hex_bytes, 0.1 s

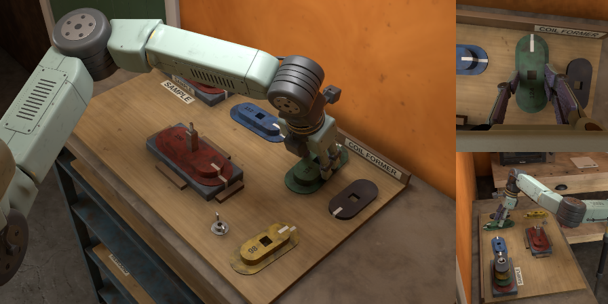R 167 694 702, 27 91 30, 74 0 -67, 46. Base. Camera 739, 0 69 72, 100 0 0

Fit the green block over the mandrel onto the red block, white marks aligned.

7E87927667997FF8E7B38800800800
